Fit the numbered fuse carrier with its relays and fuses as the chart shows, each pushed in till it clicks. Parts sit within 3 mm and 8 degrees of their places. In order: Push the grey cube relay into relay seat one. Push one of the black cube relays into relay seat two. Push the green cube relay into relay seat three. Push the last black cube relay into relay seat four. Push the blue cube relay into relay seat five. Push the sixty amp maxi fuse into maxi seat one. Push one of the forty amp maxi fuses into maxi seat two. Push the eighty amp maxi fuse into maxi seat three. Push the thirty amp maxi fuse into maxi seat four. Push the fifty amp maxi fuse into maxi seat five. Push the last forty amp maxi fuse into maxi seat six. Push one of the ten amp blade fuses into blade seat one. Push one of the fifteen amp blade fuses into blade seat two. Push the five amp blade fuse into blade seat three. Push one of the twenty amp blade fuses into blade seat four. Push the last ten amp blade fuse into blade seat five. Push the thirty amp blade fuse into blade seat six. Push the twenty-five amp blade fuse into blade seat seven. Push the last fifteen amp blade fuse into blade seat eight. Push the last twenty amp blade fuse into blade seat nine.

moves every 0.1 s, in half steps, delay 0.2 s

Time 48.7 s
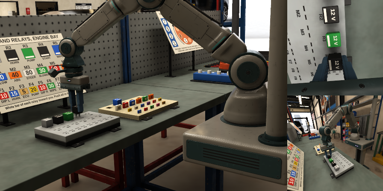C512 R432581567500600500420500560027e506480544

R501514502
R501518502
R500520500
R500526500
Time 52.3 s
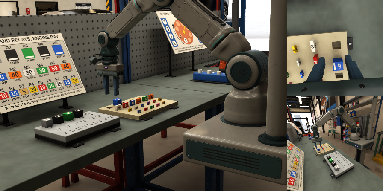C512 R460578620500600500420500560043e520479569

R506518511
hold
hold
R500500500
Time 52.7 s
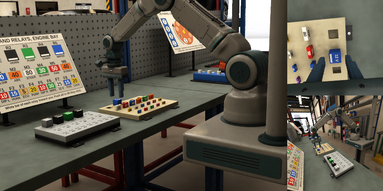C512 R464582626500600500420500560043e520482573

hold
hold
R499516498
R500530497
R502534499
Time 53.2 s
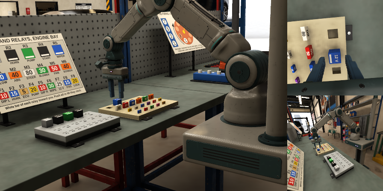C512 R463583626500600500420500560043e520482573

R500524500
R500514500
R500508500
hold
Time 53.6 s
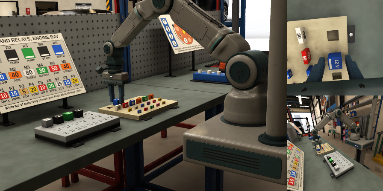C512 R464589626500600500420500560043e519485574

hold
R500500500500500500481
hold
hold
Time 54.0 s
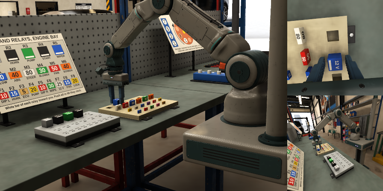C512 R464589626500600500420500560040e519485575

hold
R500500500500500500495
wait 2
R500474500500500500490
R499450498
R497428492
R491430482
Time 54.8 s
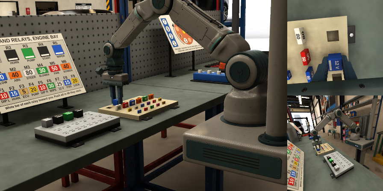C512 R464588626500600500420500560027e519485574

R479440458
R466458435
R459476416
R453488408e481484449
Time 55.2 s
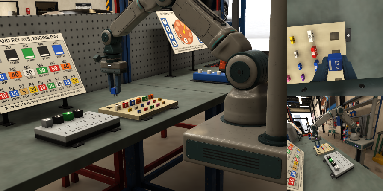C512 R462575622500600500420500560027e522478570

R452496403e479488448
R451498402e478492451
R452502403e481496454
R452504406e479500456
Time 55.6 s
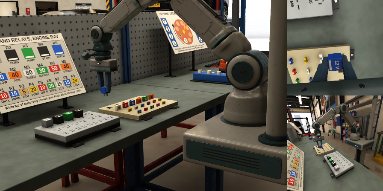C512 R453571604500600500420500560027e519475560

R457512413
R463520425
R473530445
R481536462
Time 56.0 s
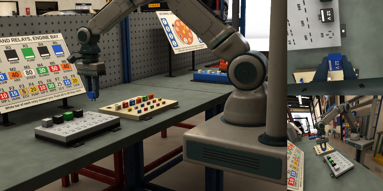C512 R444572585500600500420500560027e515474551

R490534480
R496528491
R499516498
R500506500
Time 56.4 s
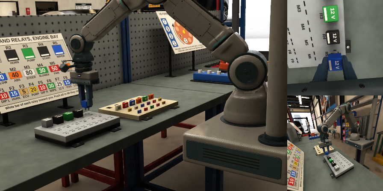C512 R439579576500600500420500560027e511477548

hold
hold
hold
R501502502
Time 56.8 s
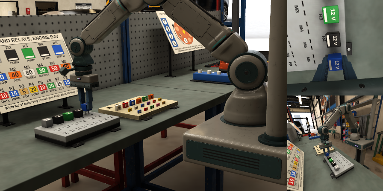C512 R439581576500600500420500560027e510478548

R501504502
R500510500
R500514500
R500518500
R500520500
